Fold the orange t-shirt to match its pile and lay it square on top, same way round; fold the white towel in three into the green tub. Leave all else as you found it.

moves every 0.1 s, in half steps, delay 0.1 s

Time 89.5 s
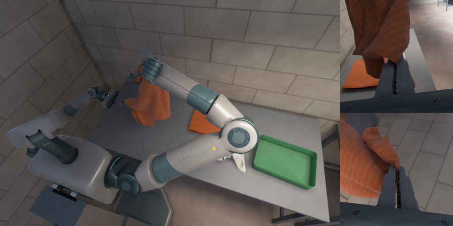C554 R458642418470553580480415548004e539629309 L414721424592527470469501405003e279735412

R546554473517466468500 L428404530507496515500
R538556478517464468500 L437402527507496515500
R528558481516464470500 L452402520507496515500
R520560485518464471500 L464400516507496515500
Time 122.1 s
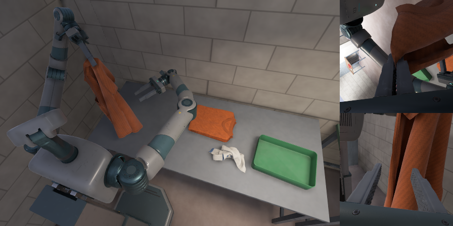C554 R425716434415510448448500585058e501695387 L390644427543566438485573567003e316667443

hold
hold
hold
L503496495
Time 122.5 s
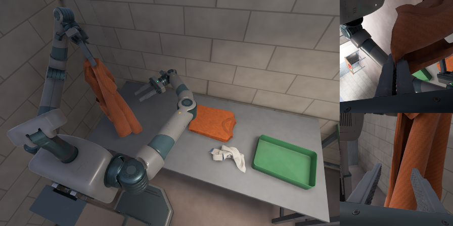C554 R424716434415510448448500585058e501695387 L390644427543566438485573567003e316667443

hold
hold
hold
L501498496
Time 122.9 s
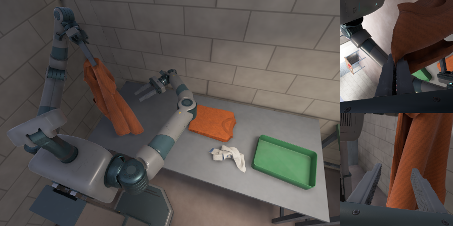C554 R425716434415510448448500585058e501695387 L391644427543566438485573567003e317667443

hold
hold
hold
hold
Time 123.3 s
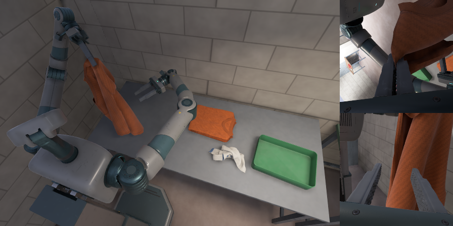C554 R424716434415510448448500585058e501695387 L391644427543566438485573567003e317667443

hold
hold
hold
hold
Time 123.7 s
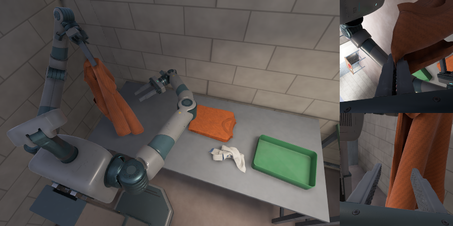C554 R424716434415510448448500585058e501695387 L391644427543566438485573567003e317667443

hold
hold
hold
hold
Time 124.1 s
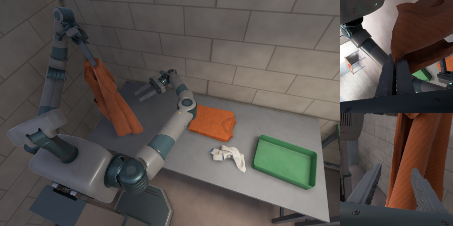C554 R424716434415510448448500585058e501695387 L391644427543566438485573567003e317667443

hold
hold
hold
hold
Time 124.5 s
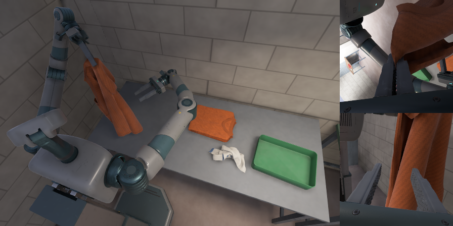C554 R424716434415510448448500585058e501695387 L391644427543566438485573567003e317667443

hold
hold
hold
hold
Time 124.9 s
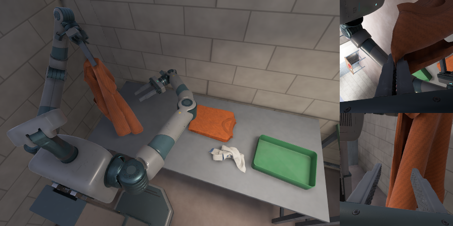C554 R424716434415510448448500585058e501695387 L391644427543566438485573567003e317667443

hold
hold
hold
hold
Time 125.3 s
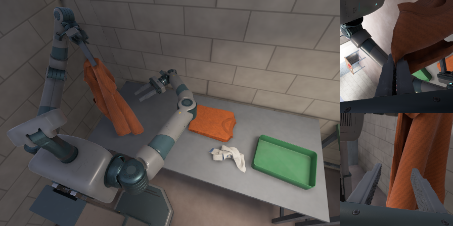C554 R424716434415510448448500585058e501695387 L391644427543566438485573567003e317667443

hold
hold
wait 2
L501498496499498502500
L501498496498496503500
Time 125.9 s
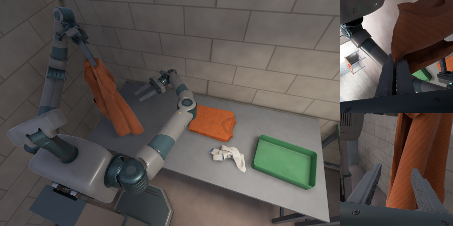C554 R424716434415510448448500585058e501695387 L391644427543566438485573567003e317667443

L501498496497492505500
L502498494495490507500
L502498494493486507500
L502498494491484509500
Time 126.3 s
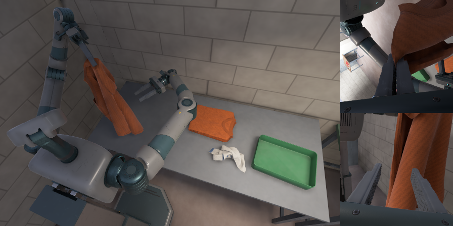C554 R424716434415510448448500585058e501695387 L391644427544566439478574564003e316666443

L502496494490482510500
L502498494490480510500
L502496494490480510500
L502498494490480510500
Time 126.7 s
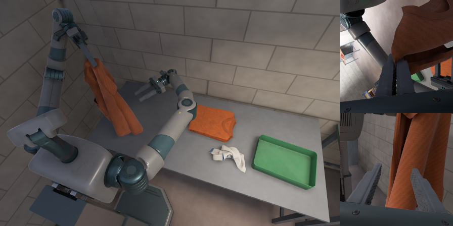C554 R425716434415510448448500585058e501695387 L391644427547565440468576557003e313666442

L502496494492480511500
L502498494492480511500e483492496
L503498495492480511500
L503498495490480510500
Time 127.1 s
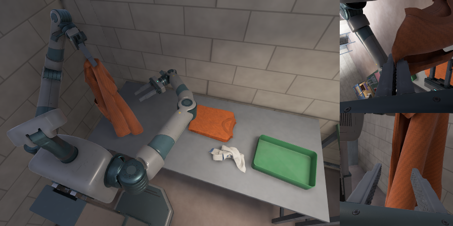C554 R424716434415510448448500585058e501695387 L391644427549565442458576550003e310665442

L502498494490480510500
L503496492490480510500
L502498494489480512500
L502498494489480512500
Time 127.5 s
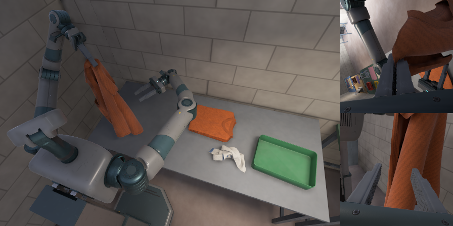C554 R424716434415510448448500585058e501695387 L391644426551565444449576541003e307665441

L502498494489480512500
L502498494490480510500
L502498494492480511500
L503498495492480511500
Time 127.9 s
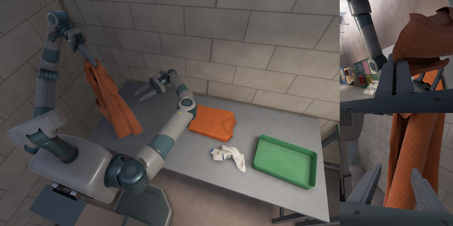C554 R424716434415510448448500585058e501695387 L392644426553565446442575533003e305664440

L503498495492480511500
L503498495490480510500e485490494
L502498494490482510500
L502496494491484509500
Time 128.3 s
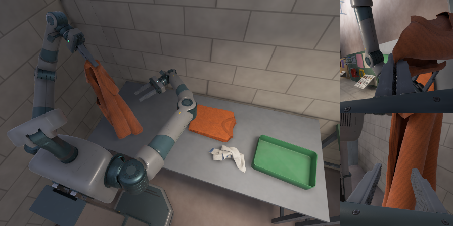C554 R424716434415510448448500585058e501695387 L392644426555566448435572523003e302663439

L502496494494486508500
L502496494495490507500
hold
hold
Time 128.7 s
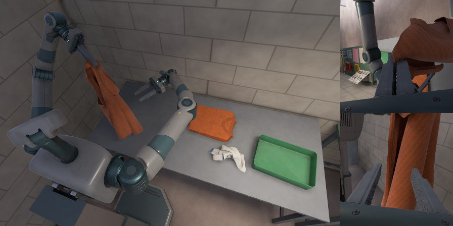C554 R424716434415510448448500585058e501695387 L392644425555566450431570517003e301661439

hold
hold
hold
L501498496
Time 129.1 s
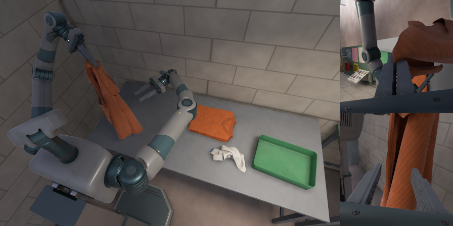C554 R424716434415510448448500585058e501695387 L392644425555566450431570516003e301661439

hold
hold
hold
hold
hold
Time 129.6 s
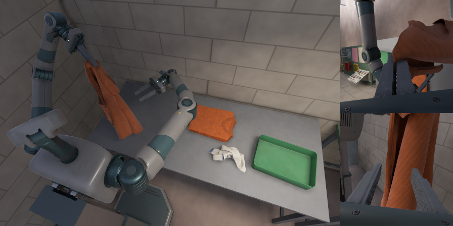C554 R424716434415510448448500585058e501695387 L392644425555566450431570516003e301661439

hold
hold
hold
hold
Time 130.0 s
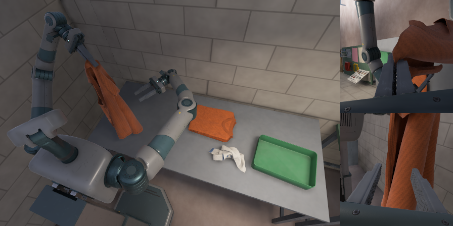C554 R424716434415510448448500585058e501695387 L392644425555566450431570516003e301661439

hold
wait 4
L501498496499498502500
L501498496495494504500
L501498496491492509500
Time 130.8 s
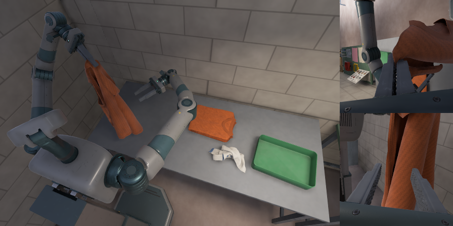C554 R424716434415510448448500585058e501695387 L392644425555566450430570515003e301661439

L499496494488488511500
L499496494484486516500
L497496493481484516500
L497496493479482519500
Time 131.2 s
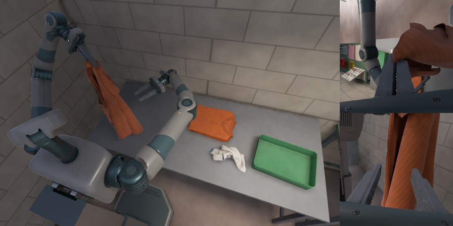C554 R424716434415510448448500585058e501695387 L392644425554566448424565504003e301660438

L497498493479482519500
L497498493478480521500
L497498493478480521500
L499498494476480520500
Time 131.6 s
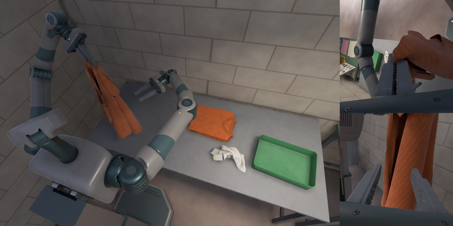C554 R424716434415510448448500585058e501695387 L391644425553566446419557491003e300659438

L499496494477480518500e497490498
L499496494477482518500
L497496493479482519500
L496496495478482521500
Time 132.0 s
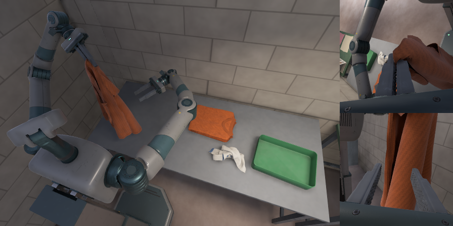C554 R424716434415510448448500585058e501695387 L391644425552564444415547476003e299658437

L496498495478480521500
L499498494478480521500
L499498494478480521500
L499496494478480521500
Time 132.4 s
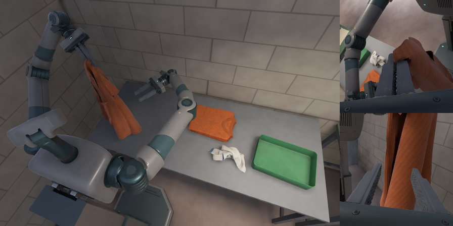C554 R424716434415510448448500585058e501695387 L390644425551563441414534463003e298657437

L497496493478482521500
L497496493479482519500
L499496492479482519500e493494495
L500496493480482518500
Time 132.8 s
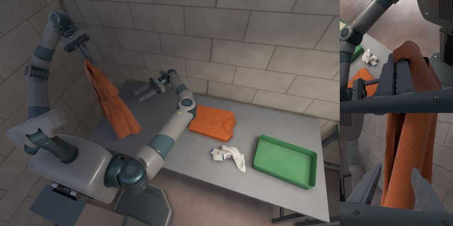C554 R424716434415510448448500585058e501695387 L390644424550562439415518450003e297656436

L499496494481484516500
L501498496485486514500
L501496496489490509500
hold
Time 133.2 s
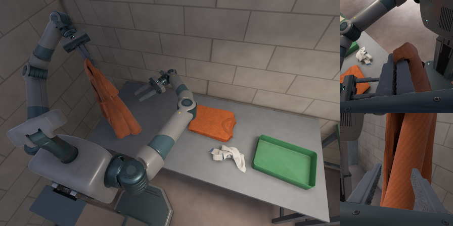C554 R424716434415510448448500585058e501695387 L390643424550560438418509443003e296655436

hold
L501498496
L501498496499500502500
hold
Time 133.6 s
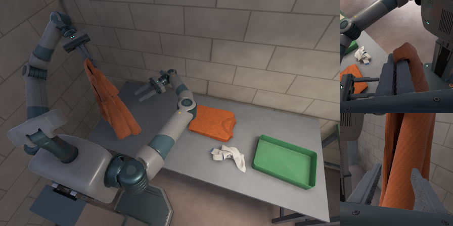C554 R424716434415510448448500585058e501695387 L390643424550560437419508442003e296655436

hold
hold
hold
hold
hold
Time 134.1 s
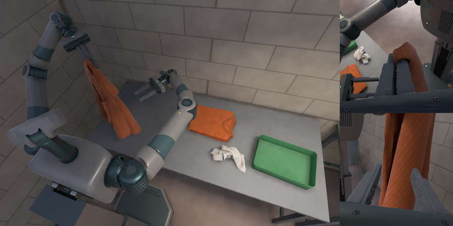C554 R424716434415510448448500585058e501695387 L390643424550560437419507442003e296655436

hold
hold
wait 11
R503498495 L502498497500496500500
R507498493500502500500 L501498498500490500500
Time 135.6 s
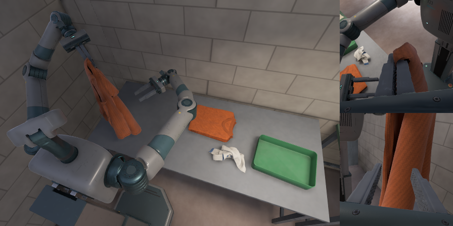C554 R424716434415510448448500585058e501695387 L390643424550560437419507442003e296655436

R511498491500506500500 L503498500499484502500
R515498489501508498500 L503496502497478500500
R519498487503510500500 L505496503497470500500
R522498486503512500503 L505496506497466500500e453500479
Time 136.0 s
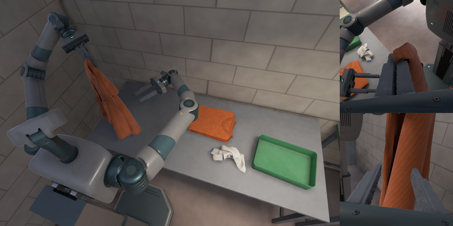C554 R426716433414510451450500587058e505695384 L390643425555560442425506434003e292655434

R523498484500514500500 L504498508497462500500
R523498484500514500500 L504498508497460500500
R523498484500514500500 L504498508496460502500
R523498484500514500503 L506498509496458502500
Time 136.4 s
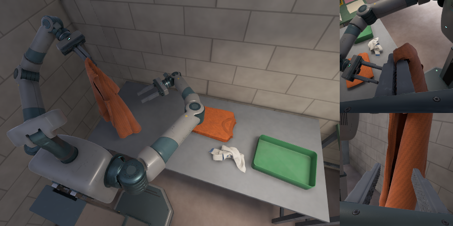C554 R430716431410510458457500591064e512695379 L391644427567559455441504419003e284655430

R522500486500514500500 L506496509497460500500
R522500486500514500500 L506496509497460500500
R519498487502514501500 L505496511499460502500
R518498485502514501503 L505496511497460500500
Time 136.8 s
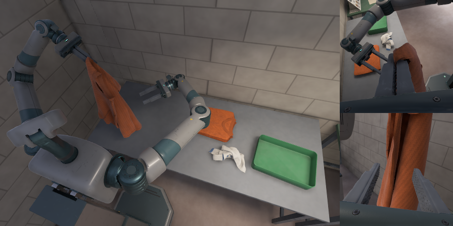C554 R433717430407510465464500593067e519696373 L391643429574559469460503409003e278654427

R516498487500516500500 L505498511497458500500e467486474
R516498487500514500500 L505498511497458500500e468482473
R515498486500514500500e529494469 L505498511497460500500
R515498486500514500503 L503498510497460500500
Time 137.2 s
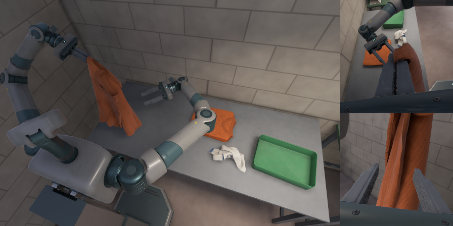C554 R435717428405510471471500596067e524696367 L392643431579559483478502403003e272652422

R512500489500514500500 L502498511497460500500
R512500489501514498500 L502498511499460502500
R510498490500516500500 L502496511499460502500
R510498490500518500500 L502496511499460502500
